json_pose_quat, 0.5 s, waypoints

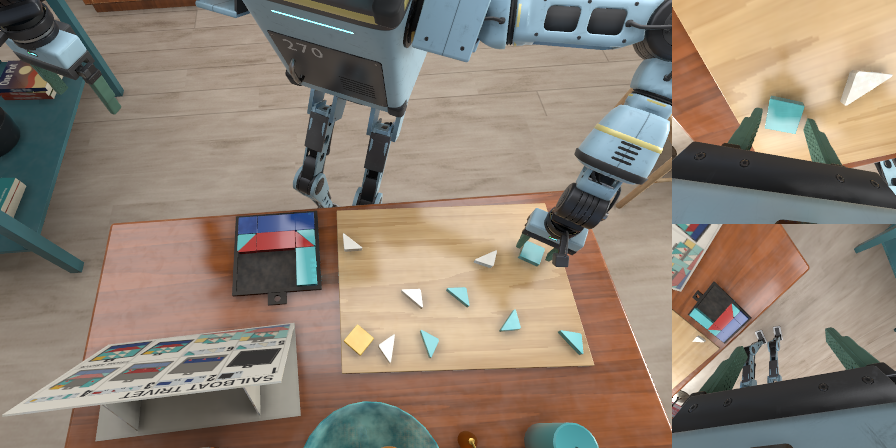R 461 -294 408, 0 0 -100, 0 -100 0, 110. L 224 585 40, 0 0 -100, -9 -100 0, 59. Camera 748 328 918, -40 -20 -89, -41 91 -2
{"right": {"position": [0.461, -0.294, 0.408], "rotation": [0.001, -1.000, 0.000, 0.000], "gripper": 0.110}, "left": {"position": [0.224, 0.585, 0.040], "rotation": [0.001, -0.999, 0.047, 0.001], "gripper": 0.059}}

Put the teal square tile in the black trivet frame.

{"right": {"position": [0.461, -0.293, 0.408]}, "left": {"position": [0.224, 0.585, 0.028], "rotation": [0.003, -0.999, 0.044, 0.001]}}
